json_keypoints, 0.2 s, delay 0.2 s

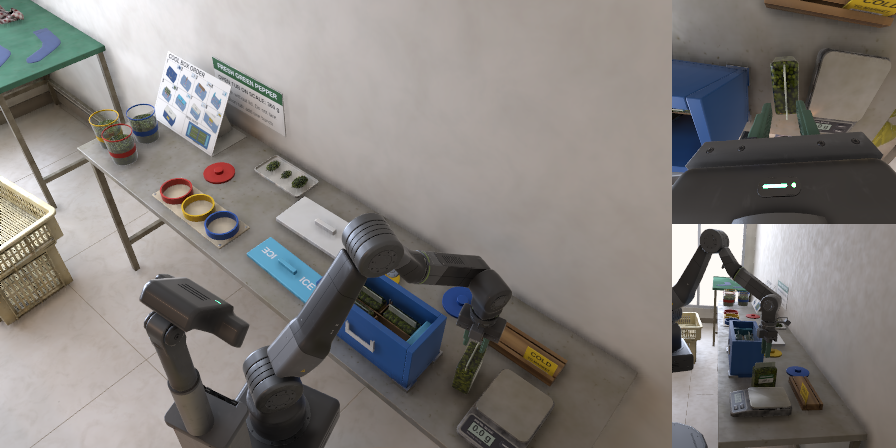R 419 -400 975, 0 0 -100, -7 -100 0, 35. Base. Camera -484 -436 2261, 63 31 -71, 44 -90 0
{"arm": {"points": [418.6, -400.9, 1095.2, 420.6, -373.1, 975.3, 416.6, -427.6, 975.1]}, "base": [0.0, 0.0, 0.000]}

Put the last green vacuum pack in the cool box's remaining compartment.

{"arm": {"points": [419.8, -402.2, 1082.6, 422.6, -375.3, 962.5, 417.5, -429.7, 962.7]}}
